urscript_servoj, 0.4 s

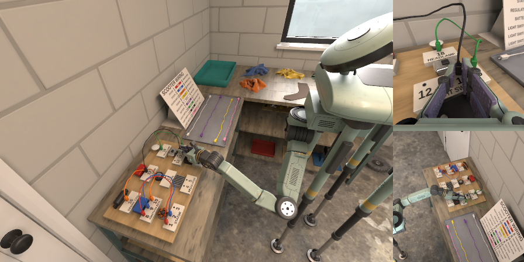R joints -91 55 76 117 106 46 12, 794 156 61, 86 -38 -34, -41 -91 -1, 12. Torso joints 582. Base. Camera 439 808 812, 28 -71 -64, -94 -33 -5
servoj([-1.5929, 0.9610, 1.3230, 2.0349, 1.8446, 0.8101, 0.2164])
rq_move(229)
set_torso([0.582])
set_base([0.000, 0.000, 0.0000])

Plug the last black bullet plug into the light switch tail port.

servoj([-1.5849, 0.9721, 1.3183, 2.0324, 1.8464, 0.8181, 0.2043])
rq_move(197)
set_base([0.000, 0.000, 0.0001])
